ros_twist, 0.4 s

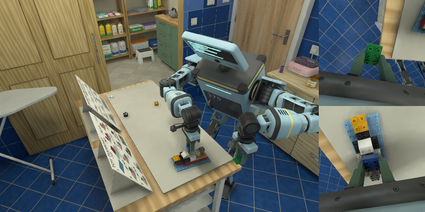R 540 81 948, -1 0 -100, -47 -88 0, 30. L 476 315 978, 1 0 -100, -47 -89 0, 31. Base. Camera 1185 543 1764, -57 -59 -58, -69 72 -5

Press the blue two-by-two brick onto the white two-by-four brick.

right_twist: {linear: {x: 0.002, y: 0.021, z: -0.035}, angular: {x: 0.00, y: 0.00, z: 0.06}}
right_gripper: {position: 0.000}
left_twist: {linear: {x: 0.000, y: 0.000, z: 0.000}, angular: {x: 0.00, y: 0.00, z: 0.00}}
left_gripper: {position: 0.000}
cmd_vel: {linear: {x: 0.000, y: 0.000}, angular: {z: 0.000}}
